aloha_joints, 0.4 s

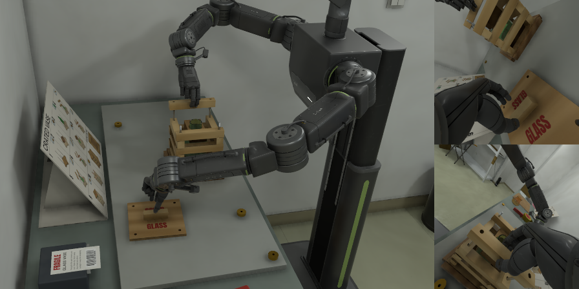R joints 100 49 -102 106 122 -55 -47, 463 -101 1069, 0 2 -100, -4 100 2, 17, tips 13 22 104, 19 52 105, 4 52 105, -9 36 47, -18 35 43. L joints 76 36 -93 54 127 -56 -97, 632 208 918, 26 -2 -97, 6 100 0, 36, tips 13 -15 105, 20 -63 106, 5 -64 105, -9 -34 56, -18 -33 50. Torso joints 778. Base. Camera 770 1274 1788, -24 -82 -53, -97 25 5
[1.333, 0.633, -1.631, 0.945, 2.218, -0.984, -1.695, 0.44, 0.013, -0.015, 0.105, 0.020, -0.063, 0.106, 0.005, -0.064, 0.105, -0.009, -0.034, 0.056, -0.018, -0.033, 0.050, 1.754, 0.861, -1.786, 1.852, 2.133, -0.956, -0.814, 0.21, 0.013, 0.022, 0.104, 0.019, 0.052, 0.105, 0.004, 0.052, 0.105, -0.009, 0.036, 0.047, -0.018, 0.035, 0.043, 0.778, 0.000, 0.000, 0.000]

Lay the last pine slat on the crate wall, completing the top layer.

[1.333, 0.633, -1.631, 0.945, 2.218, -0.984, -1.695, 0.45, 0.013, -0.015, 0.105, 0.020, -0.063, 0.106, 0.005, -0.063, 0.105, -0.009, -0.034, 0.055, -0.018, -0.033, 0.051, 1.748, 0.861, -1.789, 1.853, 2.128, -0.949, -0.816, 0.03, 0.012, 0.038, 0.099, 0.019, 0.046, 0.103, 0.004, 0.043, 0.101, -0.009, 0.035, 0.047, -0.018, 0.034, 0.044, 0.778, 0.000, 0.000, 0.000]
